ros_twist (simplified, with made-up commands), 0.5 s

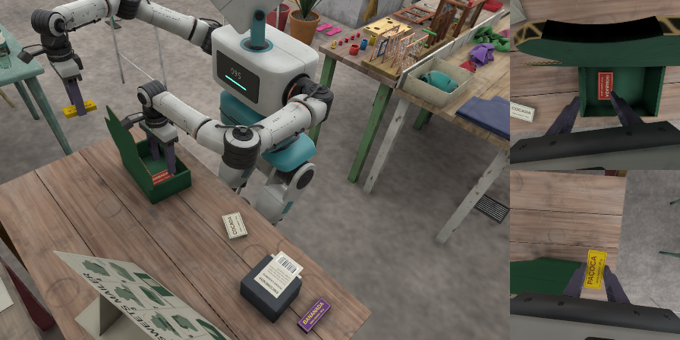R 555 -258 1049, 0 1 -100, -5 -100 -1, 40. L 422 -21 915, 1 0 -100, 9 -100 0, 73. Base. Camera 774 745 1722, -50 -50 -71, -75 66 6

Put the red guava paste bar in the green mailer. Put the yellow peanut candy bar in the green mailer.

right_twist: {linear: {x: -0.128, y: 0.096, z: 0.153}, angular: {x: 0.00, y: 0.00, z: 0.00}}
right_gripper: {position: 0.038}
left_twist: {linear: {x: -0.059, y: 0.221, z: 0.003}, angular: {x: 0.01, y: 0.00, z: 0.87}}
left_gripper: {position: 0.073}
cmd_vel: {linear: {x: 0.000, y: 0.000}, angular: {z: 0.000}}
